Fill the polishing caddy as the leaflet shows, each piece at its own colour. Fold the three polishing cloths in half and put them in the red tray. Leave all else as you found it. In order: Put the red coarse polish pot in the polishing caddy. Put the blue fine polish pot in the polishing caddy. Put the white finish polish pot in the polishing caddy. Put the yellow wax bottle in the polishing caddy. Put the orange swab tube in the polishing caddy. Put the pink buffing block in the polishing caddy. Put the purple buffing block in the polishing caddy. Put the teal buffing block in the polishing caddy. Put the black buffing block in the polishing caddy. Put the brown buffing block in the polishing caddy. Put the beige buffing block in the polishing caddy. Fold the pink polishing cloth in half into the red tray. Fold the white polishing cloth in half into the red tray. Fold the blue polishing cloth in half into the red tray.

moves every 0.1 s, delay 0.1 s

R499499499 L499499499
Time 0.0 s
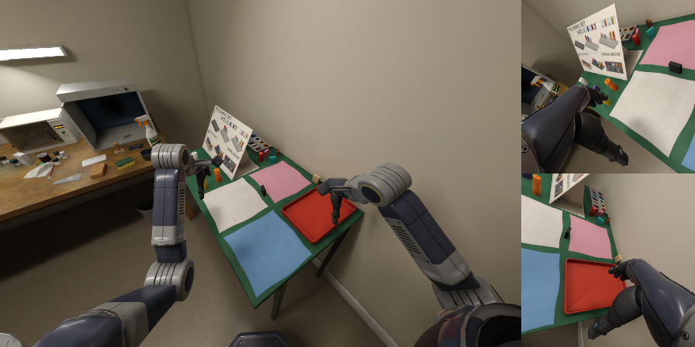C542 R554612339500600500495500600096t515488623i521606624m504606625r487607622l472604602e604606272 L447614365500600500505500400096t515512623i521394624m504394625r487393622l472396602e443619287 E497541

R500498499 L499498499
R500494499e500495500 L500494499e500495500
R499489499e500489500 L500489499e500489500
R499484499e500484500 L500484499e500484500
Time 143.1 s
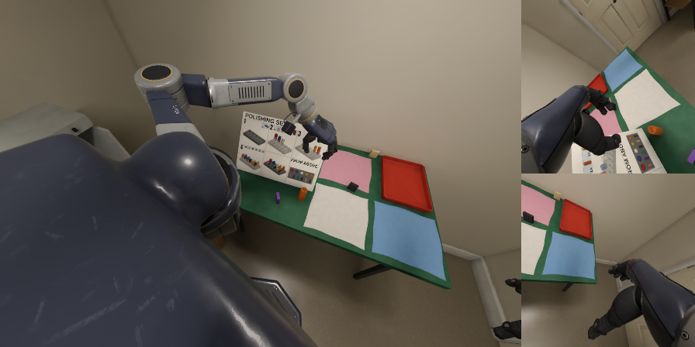C552 R620606251500600500579500562096t515488623i521606624m504606625r487607622l472604602e596601173 L546605355505599514407500537044t515483624i524424625m507424625r490460566l479461560e444549349 E552552

hold
hold
hold
hold
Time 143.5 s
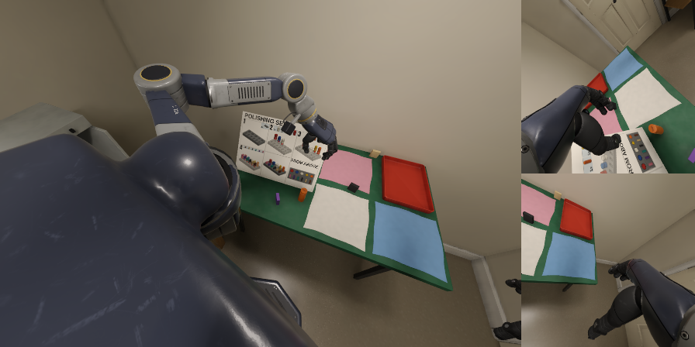C552 R620606250500600500579500562096t515488623i521606624m504606625r487607622l472604602e596601171 L545605354505599513407500537044t515483624i524424625m507424625r490460566l479461560e443549347 E552552

hold
hold
hold
L499507499
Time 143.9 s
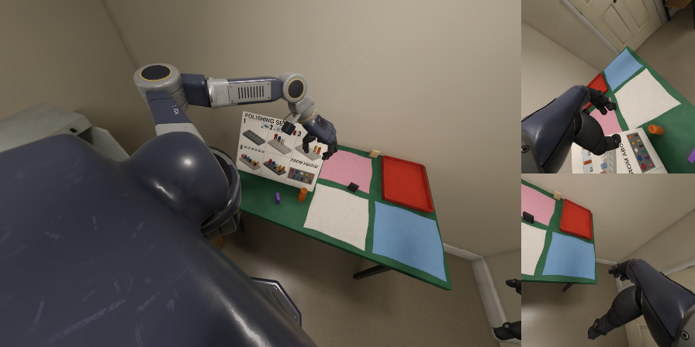C552 R620606250500600500579500562096t515488623i521606624m504606625r487607622l472604602e596601171 L545605354505599513407500537044t515483624i524424625m507424625r490460566l479461560e443549347 E552552

L499515498
L500521498
L501523499e505512503
L500526500e503510502
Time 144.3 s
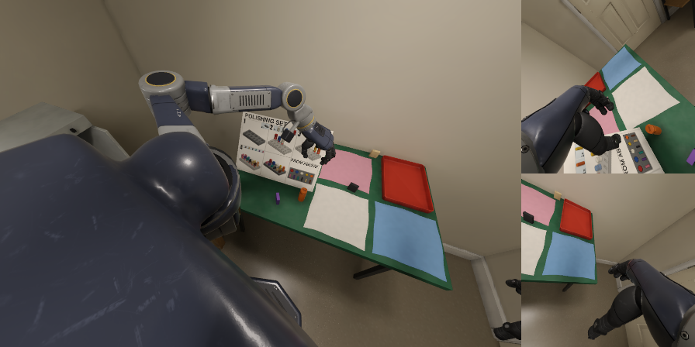C552 R620606250500600500579500562096t515488623i521606624m504606625r487607622l472604602e596601171 L546612354505599513407500537044t515483624i524424625m507424625r490460566l479461560e444553348 E552552

L500530499
L500533499
L501534499
L501535499e507518502
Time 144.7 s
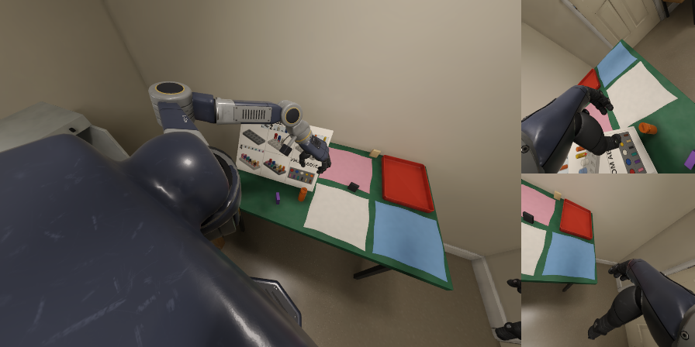C552 R620606250500600500579500562096t515488623i521606624m504606625r487607622l472604602e596601171 L546628354505599513407500537044t515483624i524424625m507424625r490460566l479461560e445561349 E552552

L500536499500501500500e506518501
L500534499e505520500
L500531498e506519500
L500527499
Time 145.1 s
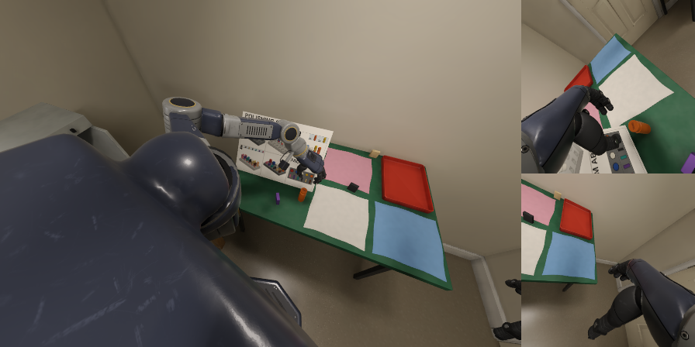C552 R620606250500600500579500562096t515488623i521606624m504606625r487607622l472604602e596601171 L547643354505599512407500538044t515483624i524424625m507424625r490460566l479461560e448570349 E552552

L500524499
L500520499
L500517499
L500510499
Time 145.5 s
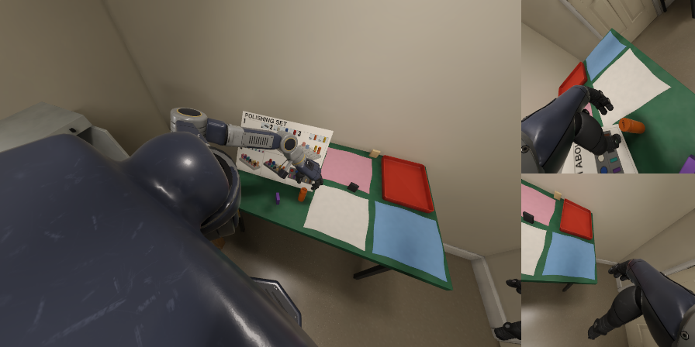C552 R620606250500600500579500562096t515488623i521606624m504606625r487607622l472604602e596601171 L547652354505599513407500538044t515483624i524424625m507424625r490460566l479461560e449575348 E552552

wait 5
L499499500
hold
hold
hold
L500504499
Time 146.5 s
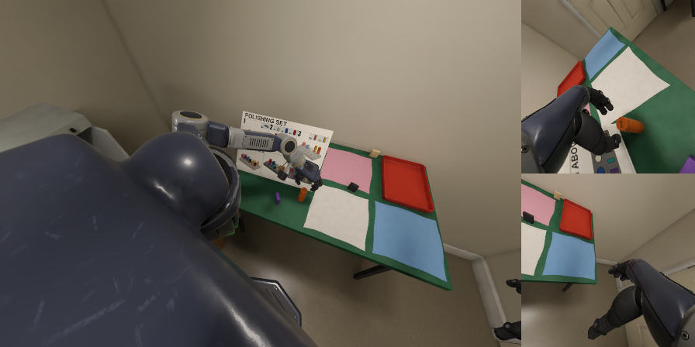C552 R620606250500600500579500562096t515488623i521606624m504606625r487607622l472604602e596601171 L547654354505599513407500538044t515483624i524424625m507424625r490460566l479461560e449577348 E552552

L500510499
L499514499e505506500
L499516499
L499518498
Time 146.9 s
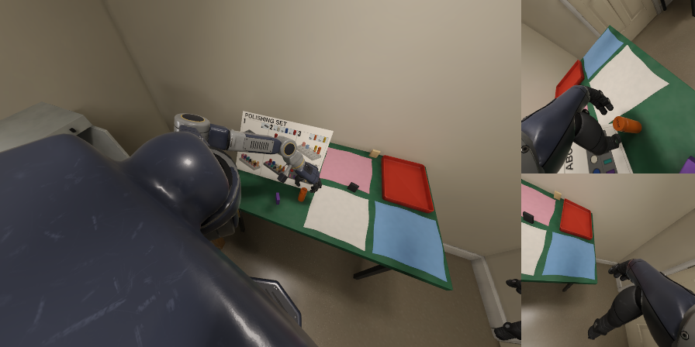C552 R620606250500600500579500562096t515488623i521606624m504606625r487607622l472604602e596601171 L547658354505599513407500538044t515483624i524424625m507424625r490460566l479461560e450579348 E552552

L499518498
L499514499
L499511499
L500506499
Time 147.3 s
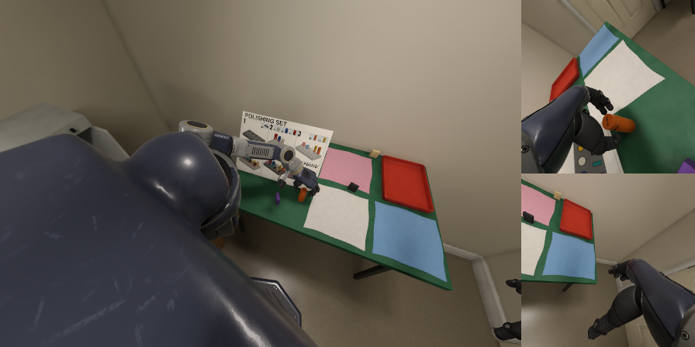C552 R620606250500600500579500562096t515488623i521606624m504606625r487607622l472604602e596601171 L547666354505599513407500538044t515483624i524424625m507424625r490460566l479461560e451585346 E552552

hold
hold
hold
Lt500495500i500505500m500505500
hold
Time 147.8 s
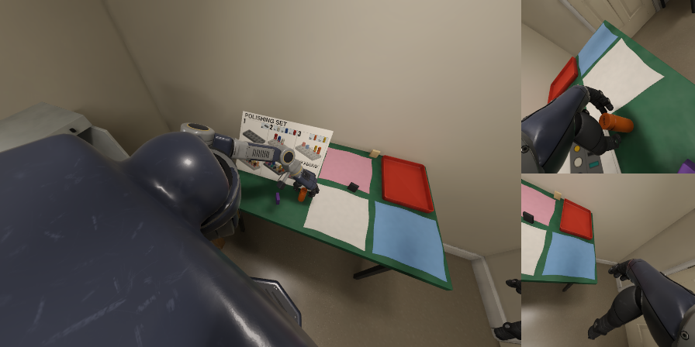C552 R620606250500600500579500562096t515488623i521606624m504606625r487607622l472604602e596601171 L547667354505599513407500538043t515482624i524425625m507425625r490460566l479461560e452585346 E552552

Lm500505500
Lt500496500i499504500m500505500
Li500504500m500505500
Lt500497500i500504500m500505500
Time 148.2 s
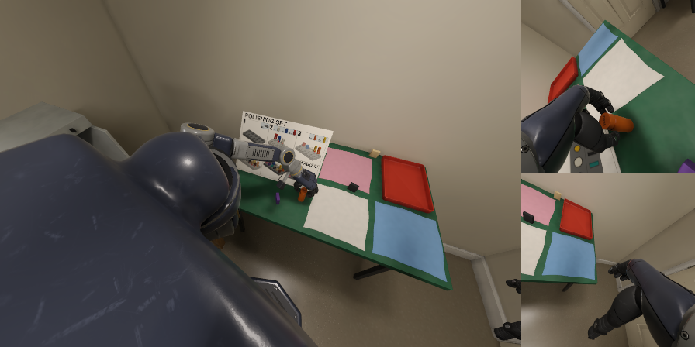C552 R620606250500600500579500562096t515488623i521606624m504606625r487607622l472604602e596601171 L547667354505599513407500538031t515477624i524431625m507432625r490460566l479461560e452585346 E552552

Lt500497500i500504500m500505500
Lt500497500i500504500m500505500
Lt500497500i500504500m500505500
Lt500501500i500499500m500501499
